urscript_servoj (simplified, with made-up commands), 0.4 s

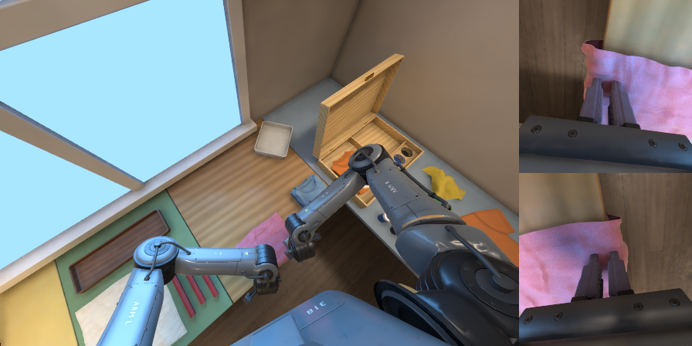R joints 56 33 -123 121 -56 -50 68, 154 -153 13, 0 0 -100, -97 -23 0, 14. L joints 51 1 -119 106 -74 -46 122, 121 -4 13, 0 0 -100, 97 23 0, 14. Torso joints 517. Base. Head -25 67. Camera 214 -24 846, 36 -17 -92, -42 -91 0
right: servoj([0.9824, 0.5749, -2.1524, 2.1172, -0.9691, -0.8701, 1.1846])
right: rq_move(218)
left: servoj([0.8875, 0.0168, -2.0751, 1.8552, -1.2942, -0.7965, 2.1345])
left: rq_move(217)
set_torso([0.517])
set_base([0.000, 0.000, 0.0000])
set_head([-0.4290, 1.1621])

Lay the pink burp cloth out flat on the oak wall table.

right: servoj([0.9817, 0.5740, -2.1523, 2.1141, -0.9677, -0.8682, 1.1829])
left: servoj([0.9021, 0.0109, -2.0826, 1.8655, -1.2945, -0.7843, 2.1513])
